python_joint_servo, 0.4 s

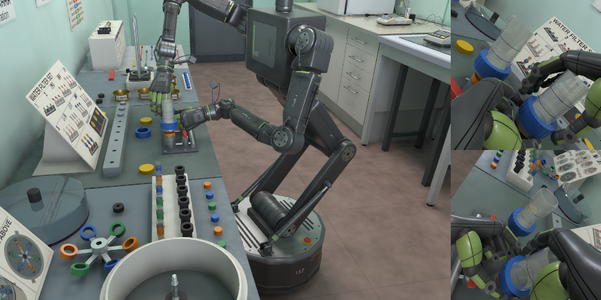R joints 121 28 -145 110 92 -9 19, 461 -80 888, 1 0 -100, 54 84 0, 68, tips 15 5 124, 21 88 126, 4 88 125, -12 88 122, -27 89 109. L joints 21 15 -71 107 -48 -63 157, 452 -78 859, 61 -76 -22, -78 -63 1, 28, tips 15 -19 124, 15 -79 125, 6 -45 63, -10 -43 56, -22 -42 51. Torso joints 390. Base. Camera 822 1194 1409, -38 -80 -47, -90 43 1
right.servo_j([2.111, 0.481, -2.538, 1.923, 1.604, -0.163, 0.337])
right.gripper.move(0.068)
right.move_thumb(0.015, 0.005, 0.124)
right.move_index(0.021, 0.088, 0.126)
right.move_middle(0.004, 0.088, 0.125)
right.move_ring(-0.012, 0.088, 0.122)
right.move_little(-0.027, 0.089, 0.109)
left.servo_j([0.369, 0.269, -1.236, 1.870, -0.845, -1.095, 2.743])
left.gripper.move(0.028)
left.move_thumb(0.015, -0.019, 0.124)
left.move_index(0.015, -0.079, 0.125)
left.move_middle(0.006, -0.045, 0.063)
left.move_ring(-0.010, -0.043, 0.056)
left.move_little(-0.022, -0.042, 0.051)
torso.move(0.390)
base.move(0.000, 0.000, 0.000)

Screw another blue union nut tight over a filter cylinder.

right.servo_j([1.925, 0.636, -2.266, 1.844, 1.946, -0.410, -0.312])
right.gripper.move(0.066)
right.move_thumb(0.015, 0.006, 0.125)
right.move_little(-0.027, 0.090, 0.109)
left.servo_j([0.369, 0.270, -1.236, 1.873, -0.843, -1.097, 2.741])
left.gripper.move(0.013)
left.move_thumb(0.016, -0.035, 0.121)
left.move_index(0.017, -0.060, 0.123)
left.move_ring(-0.011, -0.043, 0.055)
